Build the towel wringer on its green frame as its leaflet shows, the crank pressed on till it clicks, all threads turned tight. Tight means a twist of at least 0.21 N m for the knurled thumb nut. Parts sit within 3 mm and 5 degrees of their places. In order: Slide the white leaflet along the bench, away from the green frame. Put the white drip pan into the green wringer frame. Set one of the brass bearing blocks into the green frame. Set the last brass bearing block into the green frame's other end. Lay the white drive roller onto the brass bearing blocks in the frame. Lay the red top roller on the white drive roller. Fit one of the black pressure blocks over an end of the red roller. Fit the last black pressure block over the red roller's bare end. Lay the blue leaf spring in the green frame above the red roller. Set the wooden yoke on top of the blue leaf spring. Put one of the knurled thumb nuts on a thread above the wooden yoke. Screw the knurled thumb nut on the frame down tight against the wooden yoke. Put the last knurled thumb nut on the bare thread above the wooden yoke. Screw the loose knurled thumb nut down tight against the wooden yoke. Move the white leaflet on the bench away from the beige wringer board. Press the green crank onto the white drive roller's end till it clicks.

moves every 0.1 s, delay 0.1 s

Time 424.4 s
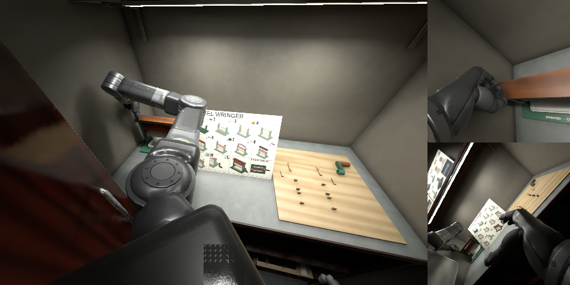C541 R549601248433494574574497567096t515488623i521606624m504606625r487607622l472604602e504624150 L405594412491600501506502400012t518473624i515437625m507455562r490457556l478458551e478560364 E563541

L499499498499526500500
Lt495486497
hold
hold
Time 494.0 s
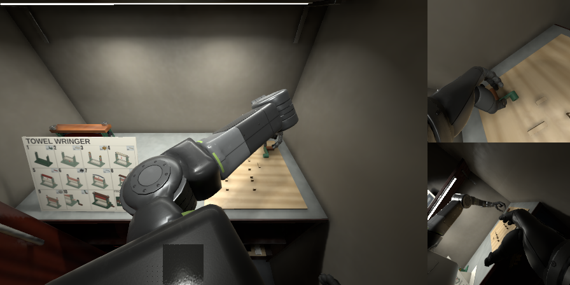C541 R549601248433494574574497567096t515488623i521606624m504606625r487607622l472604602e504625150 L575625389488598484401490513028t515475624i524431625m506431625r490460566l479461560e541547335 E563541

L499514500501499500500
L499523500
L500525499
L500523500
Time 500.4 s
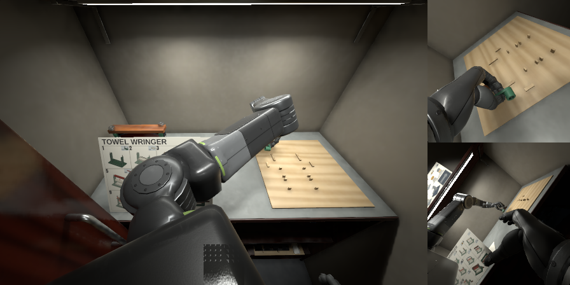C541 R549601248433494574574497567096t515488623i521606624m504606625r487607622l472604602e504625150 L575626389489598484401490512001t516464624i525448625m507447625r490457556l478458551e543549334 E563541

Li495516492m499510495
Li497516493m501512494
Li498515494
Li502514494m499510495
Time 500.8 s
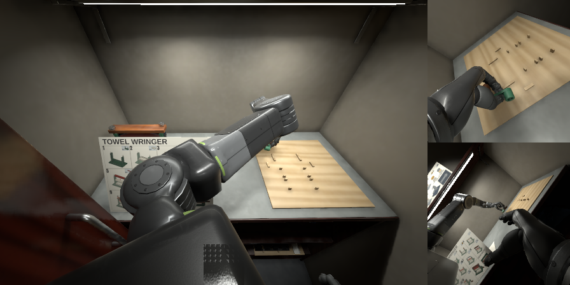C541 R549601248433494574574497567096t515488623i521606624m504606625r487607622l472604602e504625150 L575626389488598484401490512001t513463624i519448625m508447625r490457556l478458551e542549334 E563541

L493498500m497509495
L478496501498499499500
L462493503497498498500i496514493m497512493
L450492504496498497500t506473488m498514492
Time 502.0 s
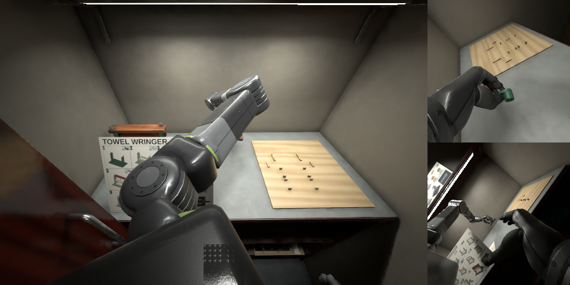C541 R549601248433494574574497567096t515488623i521606624m504606625r487607622l472604602e504625150 L522619394500595469400502506001t513463624i523448625m503446625r490457556l478458551e523542351 E563541

L443492505495498498500e460501521
L443493504496499498500e458503520
L442495503496499498500e453501518
L442497503497498498500e446498517
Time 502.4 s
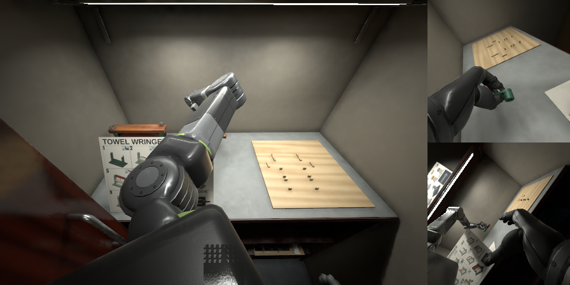C541 R549601248433494574574497567096t515488623i521606624m504606625r487607622l472604602e504624149 L499617396504593464400506504001t513463624i523448625m503446625r490457556l478458551e507543358 E563541

L443500502497499498500e446500512
L443504501e449507509
L443506500499500500500
L445508499t507472488i496516493
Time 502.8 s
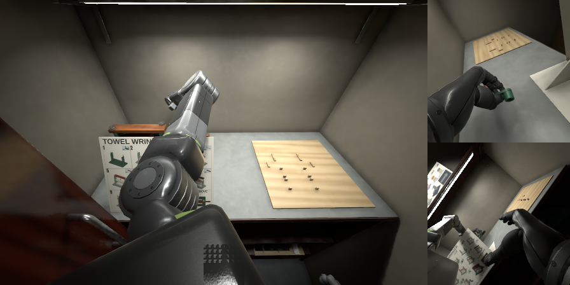C541 R549600248433494574574497567096t515488623i521606624m504606625r487607622l472604602e505624149 L476618397506592461400508503001t513463624i523448625m503446625r490457556l478458551e487545363 E563541

L450509498
L461506498
L475503499
L489500499
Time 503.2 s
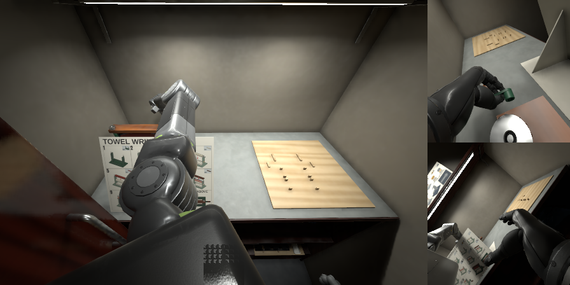C541 R550600248433494574574497567096t515488623i521606624m504606625r487607622l472604602e505625149 L459622397506592461400508502001t513463624i523448626m503447624r490457556l478458551e473551363 E563541

hold
hold
hold
hold
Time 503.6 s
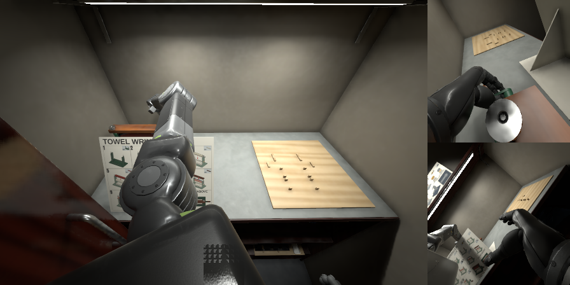C541 R550601248433494574574497567096t515488623i521606624m504606625r487607622l472604602e505625149 L458622397506592461400508502001t513463624i523448626m503447624r490457556l478458551e472551363 E563541

hold
L500499499
L498499499
L496499499
L496499499i496517491m502513493
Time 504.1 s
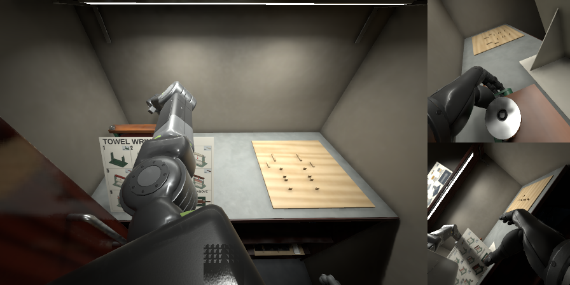C541 R550600248433494574574497567096t515488623i521606624m504606625r487607622l472604602e505625149 L457622397506592461400508502001t513463624i523448626m503447624r490457556l478458551e471552363 E563541

L496499499
L495498500
L495498499t506471487i496516492m504513492
L495498499
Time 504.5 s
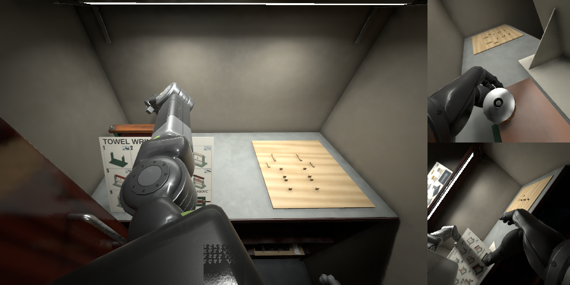C541 R550600248433494574574497567096t515488623i521606624m504606625r487607622l472604602e505625149 L455622397506592461400508502001t514464624i523448625m501448624r490457556l478458551e469553363 E563541

L496499499i495517492m503513493
L495499499i491518491m503512493
L495499499i492517491m501510495
L495498499i496515493m498504499
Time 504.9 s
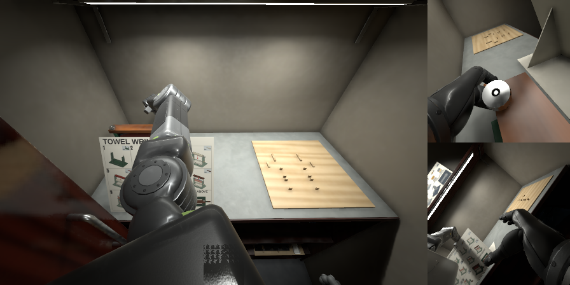C541 R550600248433494574574497567096t515488623i521606624m504606625r487607622l472604602e505625149 L452622397506592461400508502001t515465624i523449625m508448624r490457556l478458551e466554362 E563541

L495498499
L495498498t504469486i494517491m500507496
L502498497t503470486i490520489
hold
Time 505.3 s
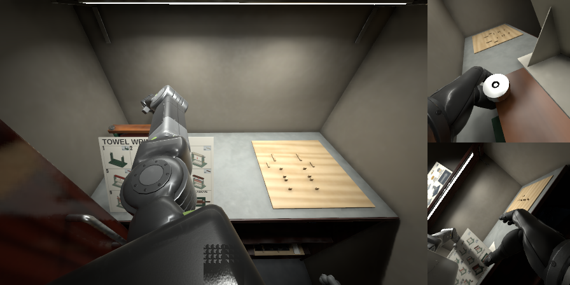C541 R549600248433494574574497567096t515488623i521606624m504606625r487607622l472604602e505624149 L450622397506592461400508502001t516464624i525448626m507448625r490457556l478458551e465554362 E563541

Lt504471487i495518491m499507497
hold
L502498499500500500500
hold
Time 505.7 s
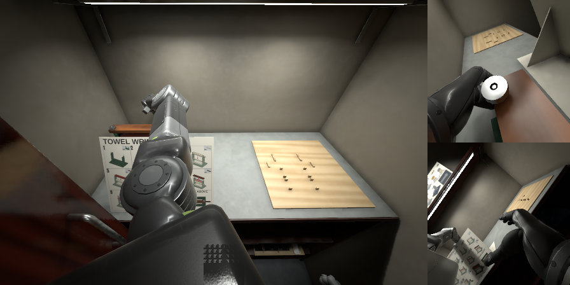C541 R550600248433494574574497567096t515488623i521606624m504606625r487607622l472604602e505625149 L452622397506592461400508502001t515463624i525448625m507447625r490457556l478458551e466554362 E563541

L500498498
L498498498
L496498498
L494498498
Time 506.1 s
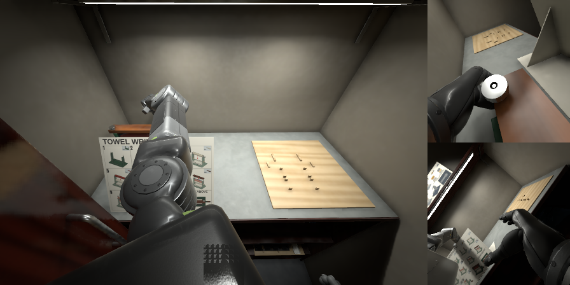C541 R550600248433494574574497567096t515488623i521606624m504606625r487607622l472604602e505624149 L451622397507592461400508502001t516463624i525447626m507447625r490457556l478458551e465554362 E563541

L494498497
Lt504471487i493520490
hold
hold
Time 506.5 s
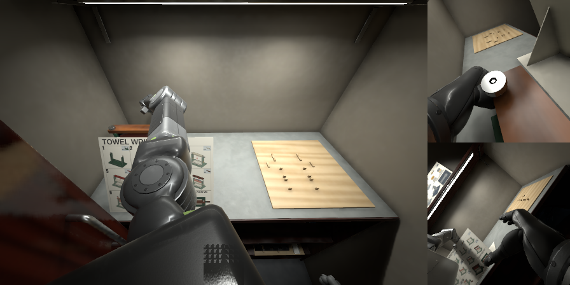C541 R549601248433494574574497567096t515488623i521606624m504606625r487607622l472604602e504624149 L450622397507592462400508502001t516462624i525446626m507446625r490457556l478458551e463555361 E563541

L495498497m498509495
L492498497
L492497497
Lt504475488m499512494
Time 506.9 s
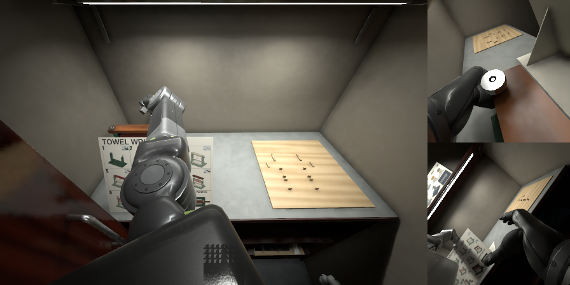C541 R549601248433494574574497567096t515488623i521606624m504606625r487607622l472604602e504624149 L448622397507592461400509502001t516460624i525444626m506445626r490457556l478458551e461555361 E563541

L494498497
hold
hold
L491498496
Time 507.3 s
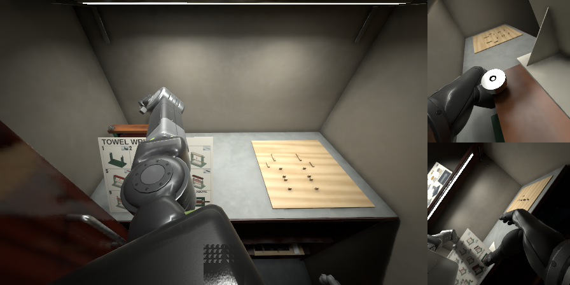C541 R549601248433494574574497567096t515488623i521606624m504606625r487607622l472604602e504624149 L448622397507592461400509502001t516460624i525444627m508445626r490457556l478458551e461555361 E563541

L488498496
L488498496t502476488i495518492m497515492
hold
L490498496
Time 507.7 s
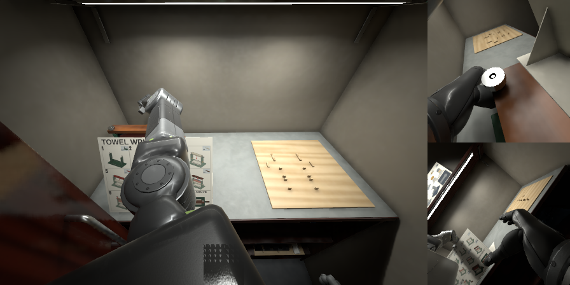C541 R549601248433494574574497567096t515488623i521606624m504606625r487607622l472604602e504624149 L447622397508592461400509502001t516458623i526442627m502443626r490457556l478458551e459556361 E563541

hold
hold
hold
L503498496
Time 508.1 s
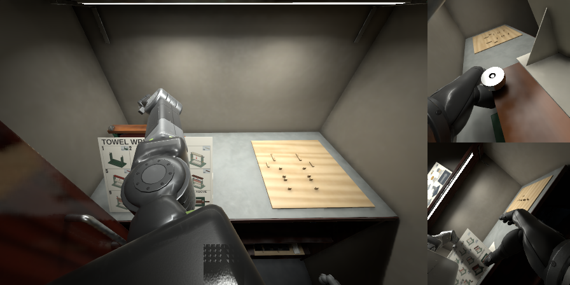C541 R549601248433494574574497567096t515488623i521606624m504606625r487607622l472604602e504624149 L447622397508592461400509502000t516458623i526442627m500443626r490457556l478458551e459556361 E563541

L513498496
L513498497
Li496513494m505510494
hold
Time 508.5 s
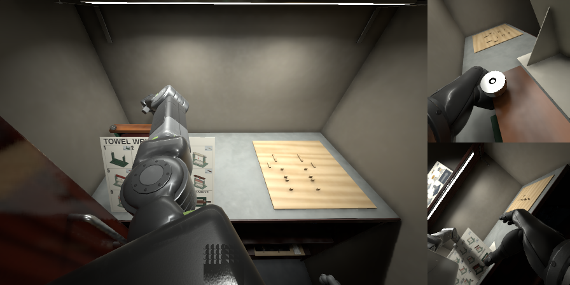C541 R550600247433494574574497567096t515488623i521606624m504606625r487607622l472604602e506624149 L451622397506592461400508502001t515462624i525447626m502447625r490457556l478458551e467554362 E563541

hold
Lt504472488i496511496
hold
L504498498t502485495i498506498m499505498
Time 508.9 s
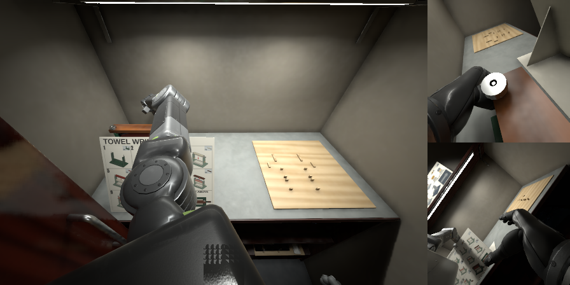C541 R550600247433494574574497567096t515488623i521606624m504606625r487607622l472604602e506625149 L451622397506592461400507502001t515463624i524447626m507447624r490457556l478458551e467554362 E563541

L501499499t500500499i501500500m499500500
L500499499t500501500i501499500m500499500
L500499499t500502500i501499500m500499500
L500493502t500502500i500498499m500498499
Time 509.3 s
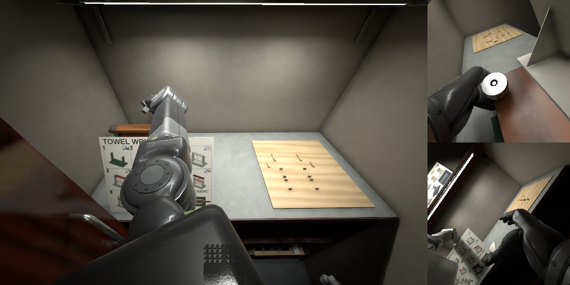C541 R550601248433494574574497567096t515488623i521606624m504606625r487607622l472604602e505625149 L450622397506592461400508502005t515466624i525445626m507446625r490457556l478458551e464555362 E563541

L500482506i500497499m500497499
L507473507501500500500t500505500i501491499m500491500r500501504l500502503
L520469503503500500500t500503501i499491500l500501503e523473503
L531469498505500500500i499495500r500502507l501503504e536460503
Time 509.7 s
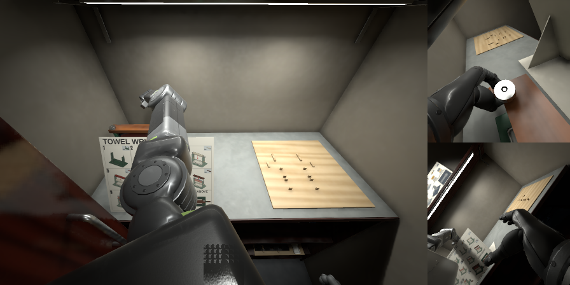C541 R550600248433494574574497567096t515488623i521606624m504606625r487607622l472604602e506625149 L453614399506593463400508502017t515469624i525437625m507438625r490458558l478459553e468550362 E563541

L535469495506500500500r500501504l501501505e537455499
L535471494506500501500m499500500l500500503e532455495
L534472494506500500500r500500502l500500503e525456491
L530475495505500500500r500500502e518462490
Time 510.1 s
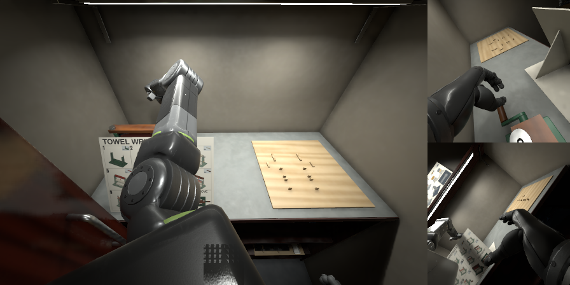C541 R549601248433494574574497567096t515488623i521606624m504606625r487607622l472604602e505625149 L466603398506595471400508503018t515470625i524436625m506436625r490459563l478460557e481532361 E563541

L524479496504500500500r500500502l501501502
L517486497r500500502
hold
L504498500
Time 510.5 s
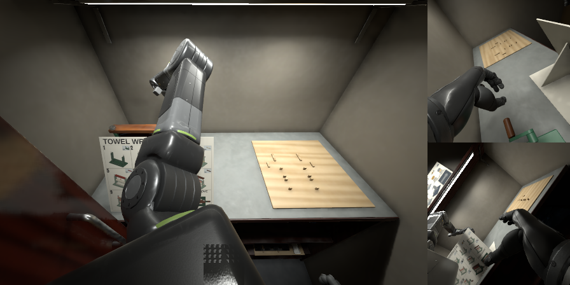C541 R549601248433494574574497567096t515488623i521606624m504606625r487607622l472604602e505625150 L472597397506596475400507503018t515470625i524436625m506436625r490460565l479461559e486524358 E563541

hold
hold
hold
hold
L503499499
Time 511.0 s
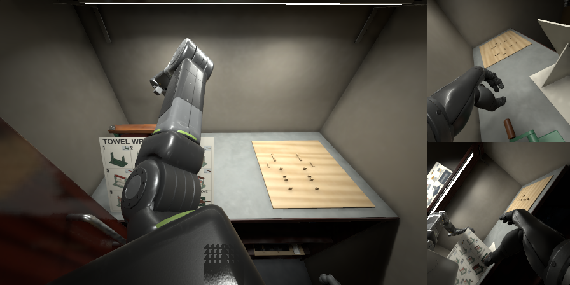C541 R549600248433494574574497567096t515488623i521606624m504606625r487607622l472604602e505624149 L473597397507596474400508503018t515470625i524436625m506436625r490460566l479461559e487524358 E563541

hold
hold
hold
hold
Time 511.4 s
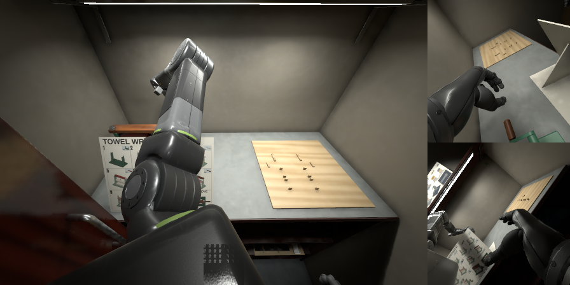C541 R549600248433494574574497567096t515488623i521606624m504606625r487607622l472604602e505624149 L473597397507596474400508503018t515470625i524436625m506436625r490460566l479461559e487524358 E563541

hold
hold
hold
hold
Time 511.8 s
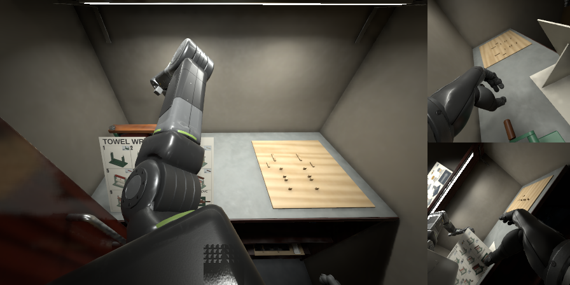C541 R549600248433494574574497567096t515488623i521606624m504606625r487607622l472604602e505624149 L473597397507596474400508503018t515470625i524436625m506436625r490460566l479461559e487524358 E563541

hold
hold
hold
hold
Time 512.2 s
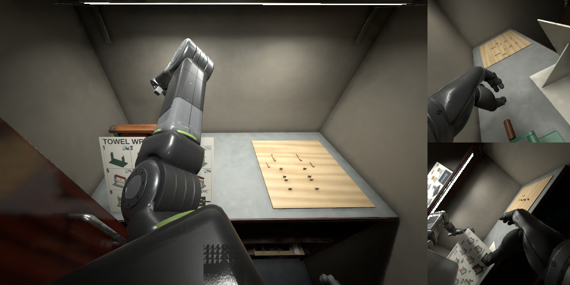C541 R549600248433494574574497567096t515488623i521606624m504606625r487607622l472604602e505624149 L473597397507596474400508503018t515470625i524436625m506436625r490460566l479461559e487524358 E563541

done
